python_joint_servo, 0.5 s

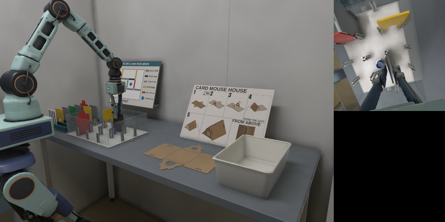R joints -1 28 -11 111 8 42 -106, 480 -67 112, -1 1 -100, 100 0 -1, 19. Torso joints 354. Base. Camera -366 -1081 427, 77 60 -23, 61 -79 -2
arm.servo_j([-0.011, 0.493, -0.199, 1.930, 0.146, 0.739, -1.848])
arm.gripper.move(0.019)
torso.move(0.354)
base.move(0.000, 0.000, 0.000)

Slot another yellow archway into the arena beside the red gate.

arm.servo_j([-0.152, 0.375, -0.230, 1.878, 0.112, 0.907, -1.708])
